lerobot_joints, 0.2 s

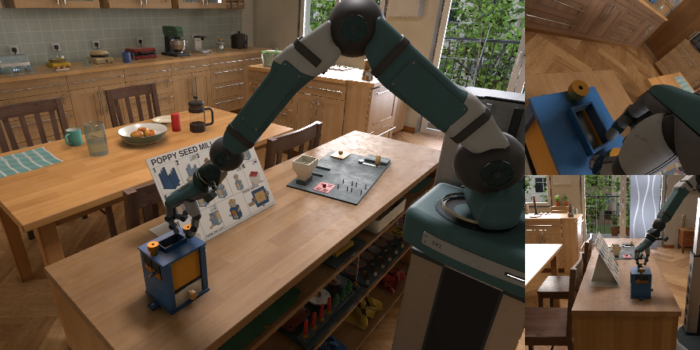R joints 61 43 100 0 0, 372 -532 976, 0 0 -100, 48 -88 0, 13, tips 17 28 124, 15 68 125, 7 44 74. Torso joints 739. Base. Camera 786 136 1474, -65 -63 -42, -70 72 1
{"j1.pos": 61.0, "j2.pos": 43.1, "j3.pos": 99.7, "j4.pos": 0.2, "j5.pos": 0.2, "grip.pos": 14, "thumb_x.pos": 17.4, "thumb_y.pos": 28.1, "thumb_z.pos": 123.8, "index_x.pos": 15.5, "index_y.pos": 68.5, "index_z.pos": 125.4, "middle_x.pos": 6.6, "middle_y.pos": 43.7, "middle_z.pos": 73.7, "t1.pos": 738.6, "forward.pos": 0.0, "left.pos": 0.0, "turn_left.pos": 0.0}

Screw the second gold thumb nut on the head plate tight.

{"j1.pos": 61.9, "j2.pos": 41.9, "j3.pos": 102.2, "j4.pos": -0.9, "j5.pos": -0.6, "grip.pos": 17, "thumb_x.pos": 15.7, "thumb_y.pos": 25.1, "thumb_z.pos": 124.5, "index_x.pos": 15.3, "index_y.pos": 68.1, "index_z.pos": 125.1, "middle_x.pos": 6.6, "middle_y.pos": 43.5, "middle_z.pos": 73.0, "t1.pos": 738.6, "forward.pos": -0.1, "left.pos": 0.0, "turn_left.pos": 0.0}
